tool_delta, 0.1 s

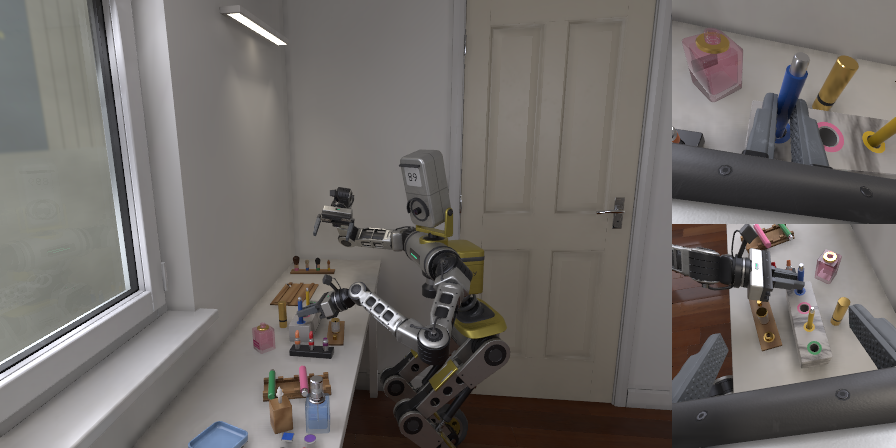R -28 380 1592, -24 57 -79, -97 -14 19, 110. L -128 585 1373, -91 36 22, 23 0 97, 13. Base. Camera 678, -1 21 98, 100 3 0

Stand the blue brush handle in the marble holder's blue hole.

L492500503500500500487 B500500500
